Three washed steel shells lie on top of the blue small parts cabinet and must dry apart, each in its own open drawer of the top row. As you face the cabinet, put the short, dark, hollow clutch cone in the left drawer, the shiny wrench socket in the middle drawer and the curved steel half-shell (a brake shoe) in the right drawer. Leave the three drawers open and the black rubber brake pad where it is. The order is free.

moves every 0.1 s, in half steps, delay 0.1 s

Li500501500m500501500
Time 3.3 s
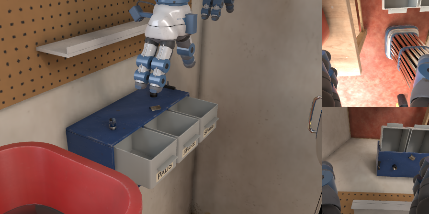C524 R543536507500600500447500415115t500428616i515570617m485570617e614451512 L505545400500600500553500585115t500572616i515429617m485429617e560439383

R513500508 L500506514502502503500t500495500i500506500m500506500
R531498520 L498514536503506508500t500488500i500512500m500512500
R548498532 L499524560503512515500t500488500i500512500m500512500
R559500541 L498532580507516520500t500489499i500511499m500511499
R561500545 L496536591509516523500t500490499i500511499m500511499
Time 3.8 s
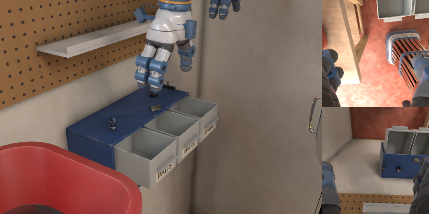C524 R552536513500600500447500415115t500428616i515570617m485570617e622447514 L504551412490599504560503580095t500560616i515442618m485442618e558440388

R560500543 L496538594509516523500t500489500i500511500m500511500
R554500535 L496538594508516521500t500488500i500512500m500512500
R543498529 L496538594507514520500t500488500i500512500m500512500
R527498517 L496540594506512515500t500488500i500512500m500512500
R510500507 L496540594505510514500t500488500i500512500m500512500
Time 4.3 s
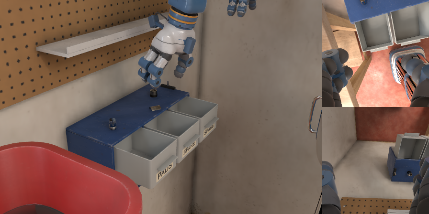C524 R565536522500600500447500415115t500428616i515570617m485570617e632443516 L503561438473596513569510572065t500545616i515457617m485457617e555446408

L495540592504508512500t500488500i500512500m500512500
R500500500 L495540592504508509500t500488500i500512500m500512500
L496538594504506509500t500490500i500509500m500509500
L496538594504506509500t500495499i500504499m500504499
L496538594504506509500t500498500i500502500m500502500
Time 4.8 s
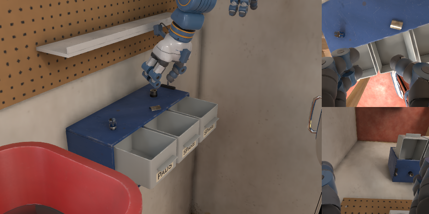C524 R565536522500600500447500415115t500428616i515570617m485570617e632443516 L501573464466592518573514567037t500530616i515471617m485471617e555458431

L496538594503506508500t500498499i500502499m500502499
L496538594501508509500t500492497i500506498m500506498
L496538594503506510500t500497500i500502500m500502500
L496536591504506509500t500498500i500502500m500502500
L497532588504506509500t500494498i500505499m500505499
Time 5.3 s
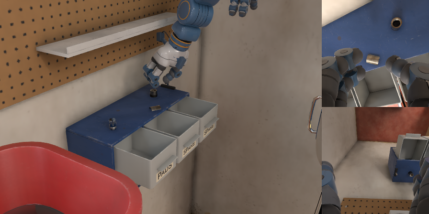C524 R565536522500600500447500415115t500428616i515570617m485570617e632443516 L500583490460589522575518563030t500526615i515474617m485474617e560474449

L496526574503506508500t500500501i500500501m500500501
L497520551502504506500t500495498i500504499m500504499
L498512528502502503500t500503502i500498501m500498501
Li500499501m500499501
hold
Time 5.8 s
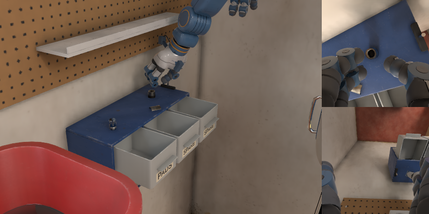C524 R565536522500600500447500415115t500428616i515570617m485570617e632443516 L499588502457587525577520561026t500525615i515475617m485475617e563484455

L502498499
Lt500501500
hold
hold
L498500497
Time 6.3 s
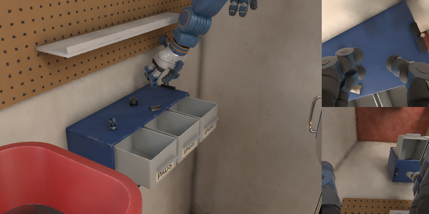C524 R565536522500600500447500415115t500428616i515570617m485570617e632444516 L499588502457586525577520561029t500526616i515475618m485475618e563484455

L486500483501500502500
L472500468502500503500
L461500452502500503500
L457500447503500505500
L463500455
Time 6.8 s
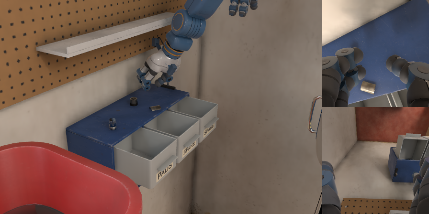C524 R565536522500600500447500415115t500428616i515570617m485570617e632444516 L491588493454585527576521561029t500527616i515475618m485475618e557483450

L474500467502500503500
L487498485
L498500494
hold
hold
L494498492
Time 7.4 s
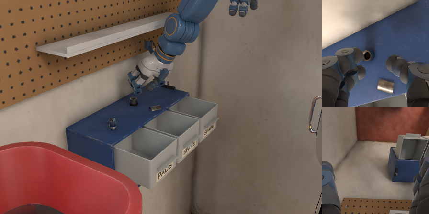C524 R565536522500600500447500415115t500428616i515570617m485570617e632444516 L488589488453584528576522562029t500527616i515474618m485475618e554483447

L488498484
L487498482
L490498485
L494498492
hold
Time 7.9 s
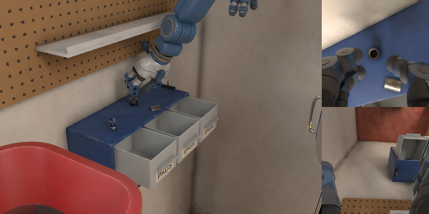C524 R565536522500600500447500415115t500428616i515570617m485570617e632444516 L485588485453584528576522562029t500527616i515474618m485474618e551482444

hold
L491512504
L484528509
L481536511
L481534511
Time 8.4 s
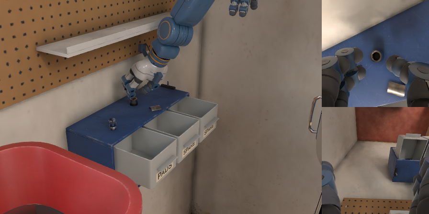C524 R565536522500600500447500415115t500428616i515570617m485570617e632444516 L482592486453584528576522562029t500527616i515474618m485475618e549489444

L486526508
L491518504
hold
hold
hold
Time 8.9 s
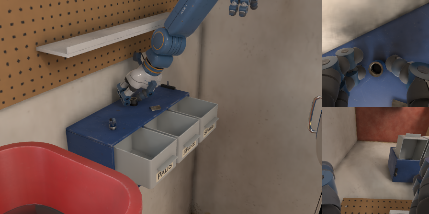C524 R565536522500600500447500415115t500428616i515570617m485570617e632443516 L479597488453584528576522562029t500526616i515474618m485474618e548495443

Lt500498501i500503500m500503500
Lt500496501i500506500m500506500
hold
Lt500494500i500506500m500506500
Lt500497499i500503499m500503499
Lt500495498i500504498m500504498
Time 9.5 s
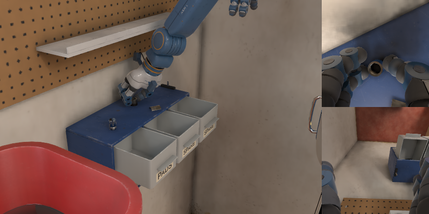C524 R565536522500600500447500415115t500428616i515570617m485570617e632444516 L479598488453584528576522562018t500521616i515480618m485480618e548495443

Lt500497498
L500492500t500497499i500502499m500503499
L500482500
L500474500m501503499
L502474499
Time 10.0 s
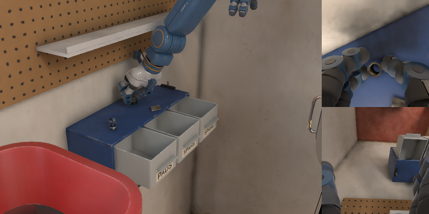C524 R565536522500600500447500415115t500428616i515570617m485570617e632444516 L479595488453584528576522562016t500520616i515483616m484480618e548492443

L502480499
hold
hold
hold
L504500475497506495500
L511502446493512490500
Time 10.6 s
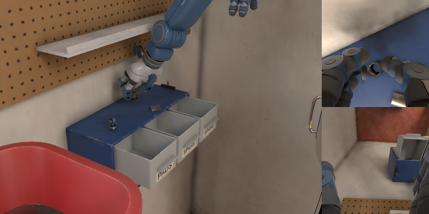C524 R565536522500600500447500415115t500428616i515570617m485570617e632444516 L480593487454584528576522561016t500520616i515483616m484480618e547489441

L514502416490516485500m502504498
L517504400489520481500
L517506392487522478500
L515506391487522478500
L522504393488522479500t500497498i500501500m502505498
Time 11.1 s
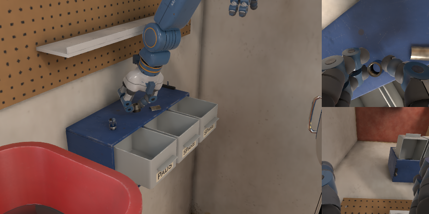C524 R565536522500600500447500415115t500428616i515570617m485570617e632444516 L483594463473593525588514545016t500520616i515483616m484480617e535483415

L532504396488520479500t500496498
L538518404489518481500i500502500
L535536418491514484500t500496498i500502499m501506497
L521564451493508490500i500501500m501505498
L504584482t500498499i500499500m501504498
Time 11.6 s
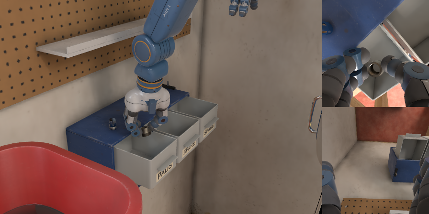C524 R565536522500600500447500415115t500428616i515570617m485570617e632444516 L491600438492598518596503529014t500520615i515485616m484480617e531486398

L499586498t500499500m502504499
L497574502500500500500m502504498
L497554500t500497499m502505498
L500532500i500501500
L500514500
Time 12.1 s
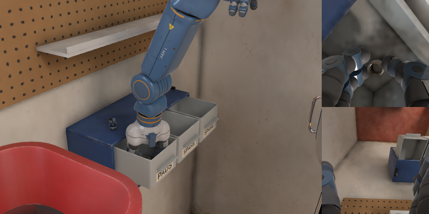C524 R565536522500600500447500415115t500428616i515570617m485570617e632444516 L491620437493598517596502529016t500520616i515484616m485480617e529503400

Lt500498499i500499500m502503498
hold
Lm502503499
Lt500499499m501503499
Lt500499500i500501500m500501500
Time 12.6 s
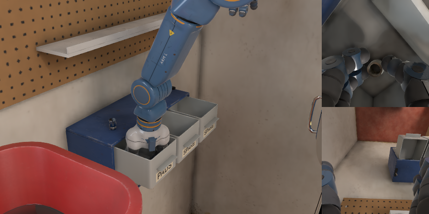C524 R565536522500600500447500415115t500428616i515570617m485570617e632444516 L491620437493598517596502529016t500520616i515483616m485480617e529503401

Lt500501500i500501500m499500500
Lt500501500i500499500m500499500
Lt500502500i500498500m500498500
Lt500503500i500497500m501497500
Lt500504500i500496500m500496500
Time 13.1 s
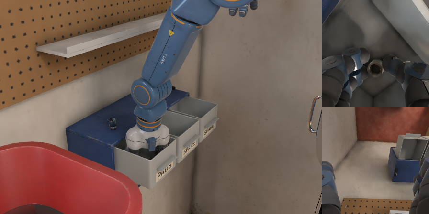C524 R565536522500600500447500415115t500428616i515570617m485570617e632444516 L491621437493598517596502529019t500522616i515483616m484478618e529503401

Li500496501
Li500495501m500499500
hold
Lt500501500
L500498500
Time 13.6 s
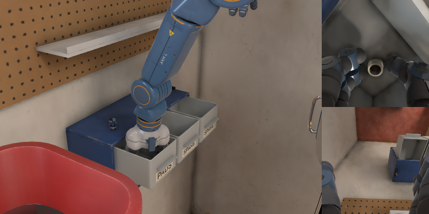C524 R565536522500600500447500415115t500428616i515570617m485570617e632444516 L491620437493598517596502529027t500526616i515477617m485476618e529503401

Li500499500
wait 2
L503478500
L504454499
L506432498e501442484
L506422498e506432481
